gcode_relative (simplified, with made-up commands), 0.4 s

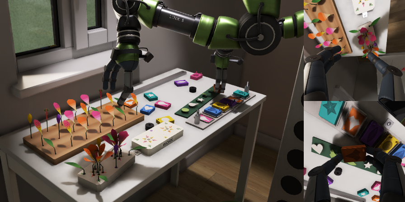R 319 -173 67, -1 0 -100, -59 81 1, 52, tips 0 -35 145, 12 34 146, -12 34 146. L 317 421 221, 24 14 -96, -92 35 -18, 64, tips 0 41 146, 12 -40 147, -12 -40 147. Base. Camera -318 1021 608, 58 -69 -43, -76 -65 4

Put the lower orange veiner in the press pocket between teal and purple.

T1 G91 G1 X-37.3 Y-21.7 Z0.1 A0.5 B0.2 C32.2 S37.2
T2 G91 G1 X-0.7 Y-0.6 Z0.5 A0.0 B0.0 C0.0 S64.3
